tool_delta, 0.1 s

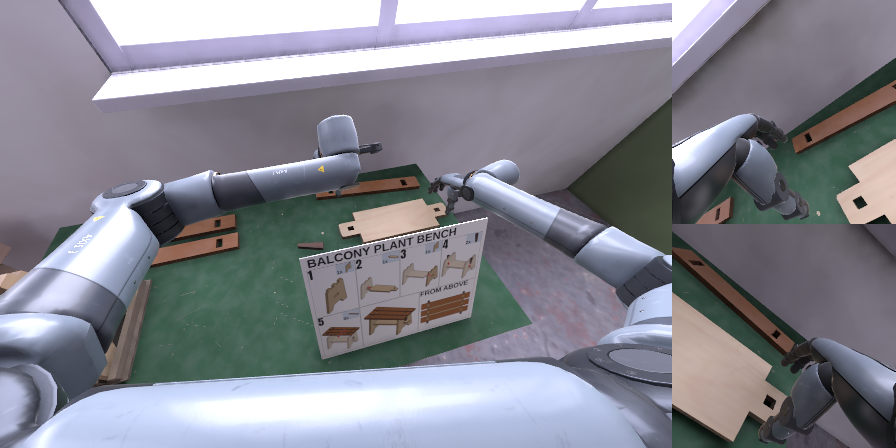R 365 584 529, -1 100 0, -25 -1 97, 84, tips 17 -4 123, 28 97 125, 6 97 125, -17 97 121. L -9 451 486, 2 100 -4, 30 -4 -95, 84, tips 17 3 124, 28 -97 125, 6 -97 125, -17 -97 121. Base. Camera 1437, 0 81 59, 100 0 0

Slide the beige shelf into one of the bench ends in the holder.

R500500500t500500500i500500500m500500500r500500500 L519514548502500502499t500501501i500500501m500500500r500500500 B500500500
